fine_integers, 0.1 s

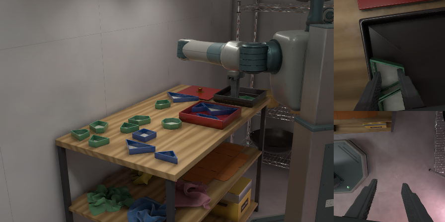R 421 -320 227, 0 1 -100, 55 -84 0, 52. L 601 75 33, 0 0 -100, 71 -70 -1, 35. Base. Camera -1235 878 637, 92 -21 -33, -22 -97 -1
42085,-32003,22722,-30056,-8984,-34,5223,60077,7504,3283,-28927,-12138,45,3454,0,0,0

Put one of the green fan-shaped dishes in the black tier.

42095,-32027,22711,-30062,-8985,-31,5223,60066,7436,2986,-28928,-12133,42,4236,-2,0,-2
